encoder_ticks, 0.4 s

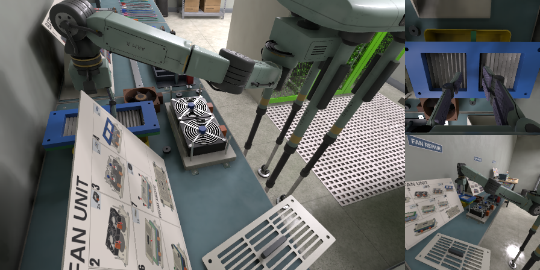R joints -37 110 86 55 75 104 -110, 852 88 105, 0 0 -100, 100 0 0, 43. Torso joints 567. Base. Camera 769 623 513, -29 -65 -70, -94 31 9
1623,3304,3031,2674,2900,3236,796,43,567,0,0,2048

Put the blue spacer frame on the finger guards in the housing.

1622,3300,3033,2679,2902,3231,793,43,567,0,0,2048
